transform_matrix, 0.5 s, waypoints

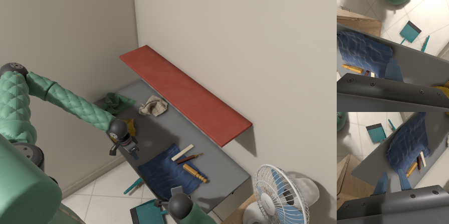R 530 50 110, 32 42 -85, 27 82 51, 30. L 492 362 71, 20 -25 -95, -6 96 -27, 0. Base. Camera 208 -330 1164, 39 57 -72, 82 -57 0
right matrix: -0.908 0.270 0.320 0.530 0.391 0.819 0.420 0.050 -0.148 0.507 -0.849 0.110; gripper: 0.030
left matrix: -0.979 -0.063 0.196 0.492 -0.112 0.962 -0.250 0.362 -0.172 -0.266 -0.948 0.071; gripper: 0.000
base: 0.000 0.000 0.000

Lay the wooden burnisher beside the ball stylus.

right matrix: -0.869 0.381 0.317 0.549 0.483 0.794 0.370 0.060 -0.111 0.474 -0.873 0.107; gripper: 0.034
left matrix: -0.979 -0.063 0.196 0.502 -0.112 0.962 -0.250 0.361 -0.173 -0.266 -0.948 0.073; gripper: 0.015
